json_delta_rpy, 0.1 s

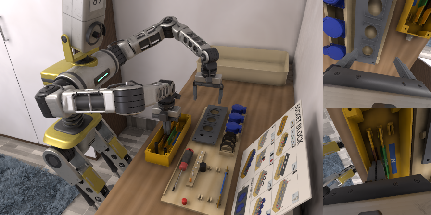R 359 48 26, 0 0 -100, 100 -3 0, 2. L 490 241 100, 0 0 -100, -100 3 0, 103. Base. Camera 675 -836 707, -31 80 -51, 94 34 -4

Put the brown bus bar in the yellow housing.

{"right": {"grip": 0.15}, "left": {"grip": 0.94}}
